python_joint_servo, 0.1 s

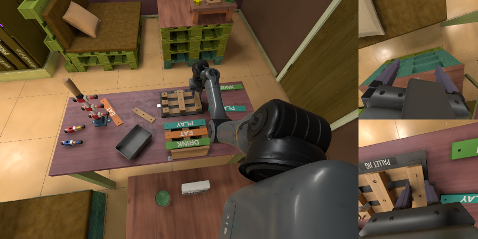R joints 12 18 67 74 -37 -96 -149, 289 -687 49, 1 0 -100, -89 -45 0, 33. L joints 32 0 0 68 3 -100 -2, 610 247 110, 0 0 -100, 0 -100 0, 94. Torso joints 474. Base. Head -71 60. Camera 183 -64 830, 16 -47 -87, -94 -33 0
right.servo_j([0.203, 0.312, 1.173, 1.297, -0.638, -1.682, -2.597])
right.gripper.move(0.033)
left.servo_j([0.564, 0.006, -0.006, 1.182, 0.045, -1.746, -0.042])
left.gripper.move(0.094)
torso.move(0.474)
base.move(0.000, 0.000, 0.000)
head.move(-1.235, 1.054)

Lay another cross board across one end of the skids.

right.servo_j([0.175, 0.298, 1.156, 1.289, -0.633, -1.645, -2.584])
right.gripper.move(0.014)
left.servo_j([0.559, 0.010, -0.004, 1.194, 0.043, -1.754, -0.045])
torso.move(0.472)
